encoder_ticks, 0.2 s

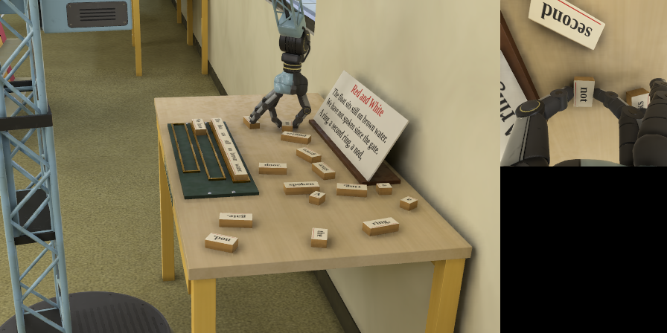R joints -5 81 24 73 -41 36 -114, 761 266 30, -4 1 -100, -93 36 4, 31, tips 0 -29 175, 30 117 163, 0 26 177, -30 117 163. Torso joints 784. Base. Camera -131 -1734 754, 33 87 -38, 94 -35 2
1986,2967,2322,2882,1586,2460,756,31,0,-29,175,30,117,163,0,26,177,-30,117,163,784,0,0,2048

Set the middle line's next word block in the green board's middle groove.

1987,2951,2321,2900,1590,2459,770,16,0,-20,173,30,109,169,0,14,174,-30,109,169,784,0,0,2048
